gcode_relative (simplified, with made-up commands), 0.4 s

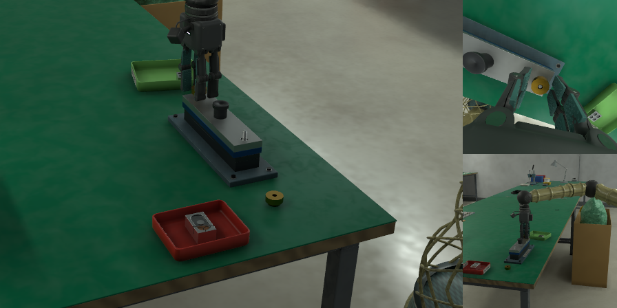R 814 -109 92, 0 0 -100, 35 -94 0, 43. Base. Camera 1086 1313 716, -21 -86 -47, -98 21 4

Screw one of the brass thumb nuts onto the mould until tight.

G91 G1 X-0.8 Y0.5 Z-0.8 A0.1 B0.0 C-0.3 S2.7
